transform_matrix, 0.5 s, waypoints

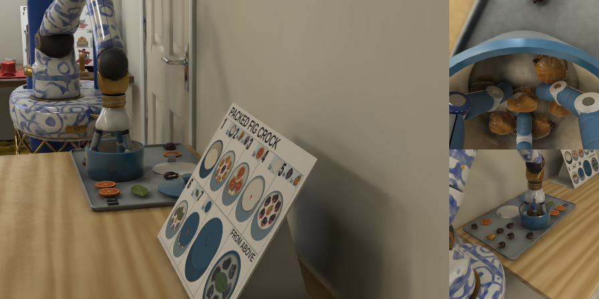R 545 104 831, 0 0 -100, -9 100 0, 30, tips 0 -23 147, 20 12 147, -20 12 147. Base. Camera 2337 -142 1341, -93 27 -25, 28 96 1
matrix: -0.996 -0.089 -0.004 0.545 -0.089 0.996 0.002 0.104 0.004 0.002 -1.000 0.831; gripper: 0.030; thumb: 0.000 -0.023 0.147; index: 0.020 0.012 0.147; middle: -0.020 0.012 0.147
base: 0.000 0.000 0.000

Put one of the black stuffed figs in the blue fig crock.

matrix: -0.997 -0.076 -0.005 0.545 -0.076 0.997 0.002 0.104 0.004 0.002 -1.000 0.844; gripper: 0.032; middle: -0.021 0.012 0.147
